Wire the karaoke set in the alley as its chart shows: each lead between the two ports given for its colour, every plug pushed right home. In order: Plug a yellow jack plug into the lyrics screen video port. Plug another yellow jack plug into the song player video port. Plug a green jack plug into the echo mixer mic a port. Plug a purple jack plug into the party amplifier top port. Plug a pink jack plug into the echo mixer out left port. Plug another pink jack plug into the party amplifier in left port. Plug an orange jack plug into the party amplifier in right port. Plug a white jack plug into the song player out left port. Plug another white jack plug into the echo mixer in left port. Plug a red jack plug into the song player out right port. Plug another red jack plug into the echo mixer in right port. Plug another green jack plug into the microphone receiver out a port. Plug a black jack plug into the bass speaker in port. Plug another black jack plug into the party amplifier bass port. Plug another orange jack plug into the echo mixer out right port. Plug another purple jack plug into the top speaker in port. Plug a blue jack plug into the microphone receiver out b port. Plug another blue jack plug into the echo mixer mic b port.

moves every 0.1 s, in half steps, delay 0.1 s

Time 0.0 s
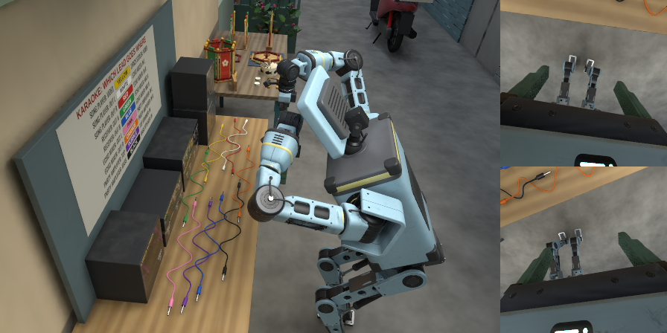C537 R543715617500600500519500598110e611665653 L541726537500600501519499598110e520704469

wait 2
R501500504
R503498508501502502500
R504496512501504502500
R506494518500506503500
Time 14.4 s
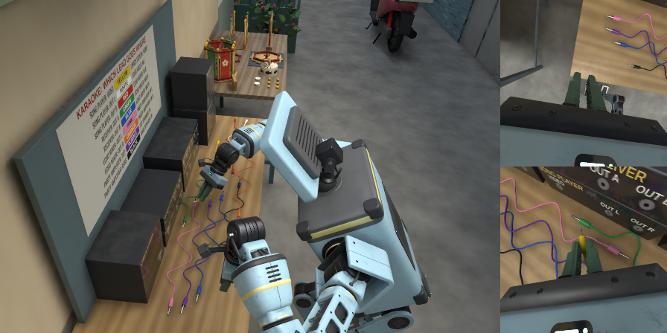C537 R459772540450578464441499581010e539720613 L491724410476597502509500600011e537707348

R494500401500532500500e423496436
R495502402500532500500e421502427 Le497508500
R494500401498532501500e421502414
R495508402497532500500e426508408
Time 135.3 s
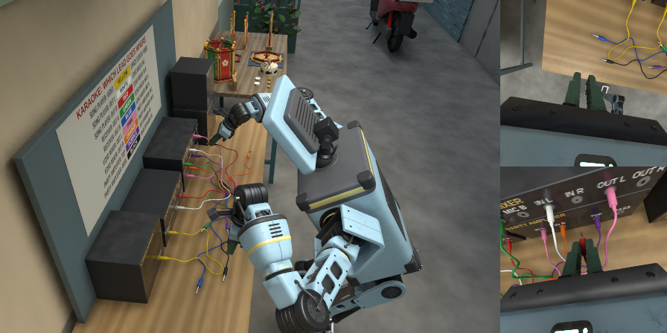C537 R461758624438578505508500600010e565712656 L494724441476597502509500600011e539708379

hold
hold
hold
hold
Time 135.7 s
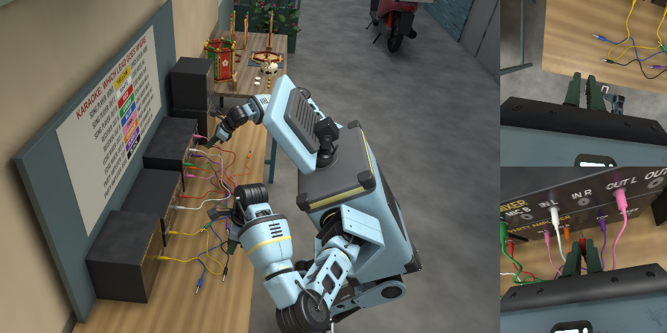C537 R460759623438578504508500600010e564712656 L494724441476597502509500600011e539708379

hold
R500500500
hold
R491500505
R476500511
R465500517
R463500518500502500500
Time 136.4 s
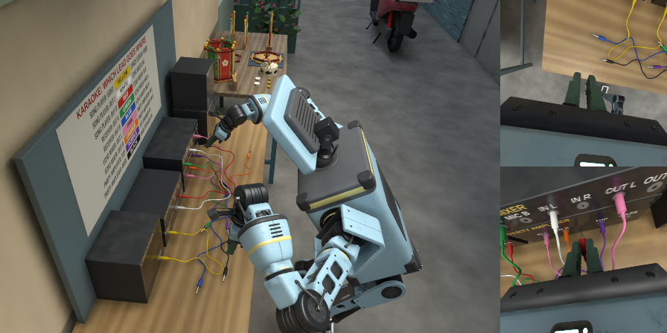C537 R457759625438578504508500600010e561712654 L494724441476597502509500600011e539708379

R465498514
R471498508
R475500504
R480500503
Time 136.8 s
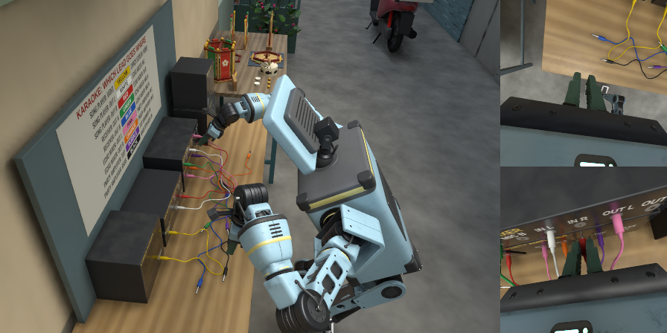C537 R450759627438578505508500600010e555711652 L494724441476597502509500600011e539708379

R487500503
hold
R498498501
hold
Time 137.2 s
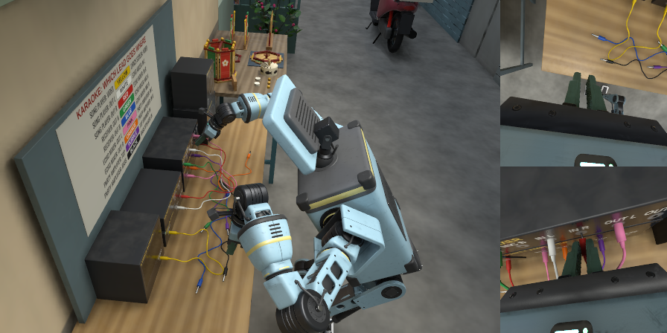C537 R447759627438579505508500600010e554711651 L494724441476597502509500600011e539708379

hold
R488498501
R480498503
R476500501
R474500502e481492489
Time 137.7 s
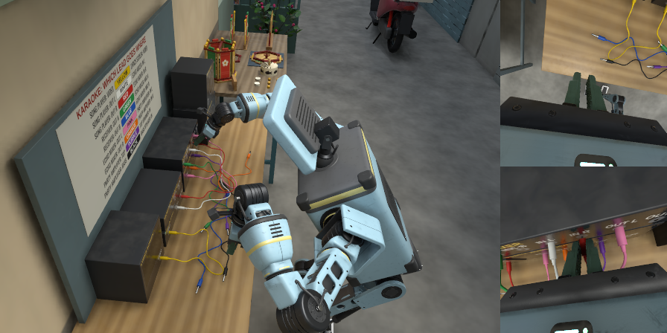C537 R445759627439579505508500600010e552711650 L494724441476597502509500600011e539708379

hold
R484500502
hold
hold
R491500502
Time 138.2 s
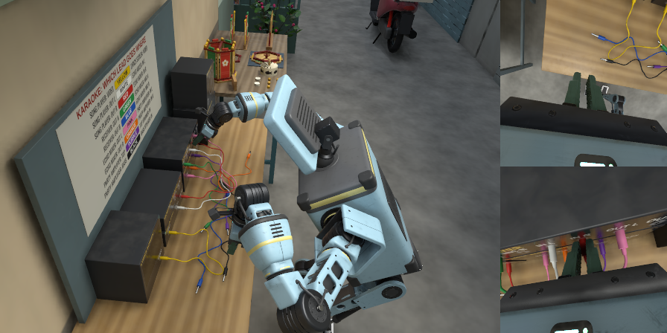C537 R445759627440580505508500600010e551710649 L494724441476597502509500600011e539708379

R497500500501500504516
R499500498
R502502499
hold
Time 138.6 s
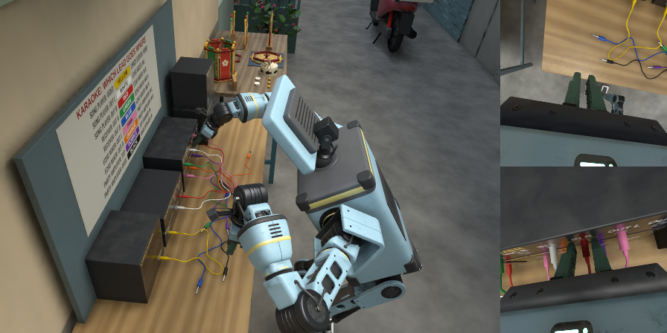C537 R444759627438579505508500600026e551710650 L494724441476597502509500600011e539708379

R504496499
R519478495
R534460489500498500504
R538460461500490500500
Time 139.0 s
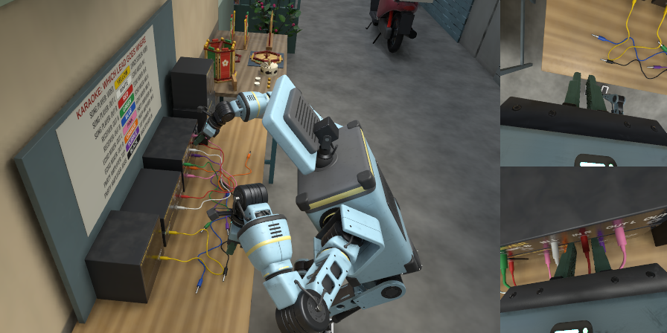C537 R448754626438578505508500600027e555709652 L494724441476597502509500600011e539708379

R530474431500482500500
R523486409500476500500e496486495
R520492396500474500500e484484489
R522494392502472499500e476486486
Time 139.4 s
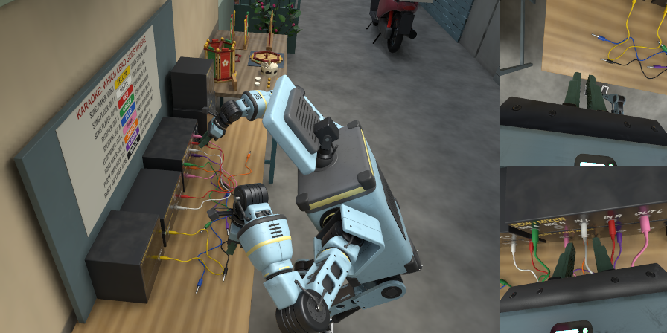C537 R455750607438578495491500600030e555707651 L494724441476597502509500600011e539708379

R522496392499472498500e472490484
R521498390499472498500e471488482
R521502390500472500500e464488477
R521500390500472500500e462486474
